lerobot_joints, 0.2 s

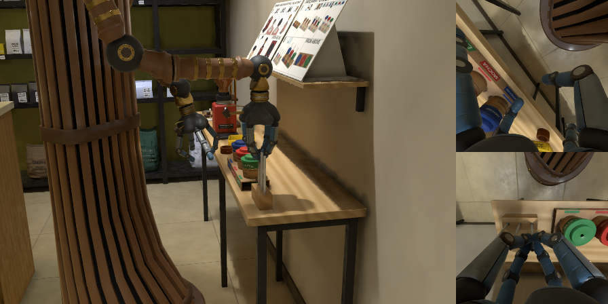R joints -23 16 -25 73 7 -88 -39, 506 136 158, 0 0 -100, 8 100 0, 5, tips 0 -12 179, 12 0 179, 0 13 179, -13 0 179. L joints -1 -49 1 107 -8 -44 55, 173 283 69, 25 11 -96, -61 -76 -24, 60, tips 0 40 171, 146 0 157, 0 -39 171, -143 0 160. Torso joints 741. Base. Camera 1163 -1161 578, -50 82 -27, 86 51 -2
{"right_j1.pos": -23.2, "right_j2.pos": 16.1, "right_j3.pos": -24.7, "right_j4.pos": 72.9, "right_j5.pos": 6.8, "right_j6.pos": -87.6, "right_j7.pos": -38.7, "right_grip.pos": 3, "right_thumb_x.pos": 0.0, "right_thumb_y.pos": -11.8, "right_thumb_z.pos": 178.9, "right_index_x.pos": 12.4, "right_index_y.pos": -0.3, "right_index_z.pos": 179.3, "right_middle_x.pos": -0.1, "right_middle_y.pos": 13.2, "right_middle_z.pos": 178.8, "right_ring_x.pos": -12.6, "right_ring_y.pos": 0.2, "right_ring_z.pos": 179.3, "left_j1.pos": -0.9, "left_j2.pos": -48.6, "left_j3.pos": 1.4, "left_j4.pos": 107.1, "left_j5.pos": -7.6, "left_j6.pos": -44.3, "left_j7.pos": 55.1, "left_grip.pos": 31, "left_thumb_x.pos": 0.0, "left_thumb_y.pos": 40.1, "left_thumb_z.pos": 171.0, "left_index_x.pos": 146.0, "left_index_y.pos": 0.0, "left_index_z.pos": 157.5, "left_middle_x.pos": 0.1, "left_middle_y.pos": -39.4, "left_middle_z.pos": 170.5, "left_ring_x.pos": -143.4, "left_ring_y.pos": 0.2, "left_ring_z.pos": 160.0, "t1.pos": 741.0, "forward.pos": 0.0, "left.pos": 0.0, "turn_left.pos": 0.0}

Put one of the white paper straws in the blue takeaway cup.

{"right_j1.pos": -23.2, "right_j2.pos": 16.1, "right_j3.pos": -24.7, "right_j4.pos": 72.9, "right_j5.pos": 6.8, "right_j6.pos": -87.6, "right_j7.pos": -38.6, "right_grip.pos": 0, "right_thumb_x.pos": 0.0, "right_thumb_y.pos": -4.1, "right_thumb_z.pos": 173.3, "right_index_x.pos": -1.2, "right_index_y.pos": -0.2, "right_index_z.pos": 170.6, "right_middle_x.pos": -0.1, "right_middle_y.pos": 1.6, "right_middle_z.pos": 171.1, "right_ring_x.pos": 0.6, "right_ring_y.pos": 0.2, "right_ring_z.pos": 170.5, "left_j1.pos": -0.9, "left_j2.pos": -48.6, "left_j3.pos": 1.4, "left_j4.pos": 107.1, "left_j5.pos": -7.6, "left_j6.pos": -44.3, "left_j7.pos": 55.1, "left_grip.pos": 31, "left_thumb_x.pos": 0.0, "left_thumb_y.pos": 39.7, "left_thumb_z.pos": 170.7, "left_index_x.pos": 145.9, "left_index_y.pos": 0.0, "left_index_z.pos": 157.5, "left_middle_x.pos": 0.1, "left_middle_y.pos": -39.3, "left_middle_z.pos": 170.6, "left_ring_x.pos": -147.0, "left_ring_y.pos": 0.2, "left_ring_z.pos": 156.4, "t1.pos": 741.0, "forward.pos": 0.0, "left.pos": 0.0, "turn_left.pos": 0.0}
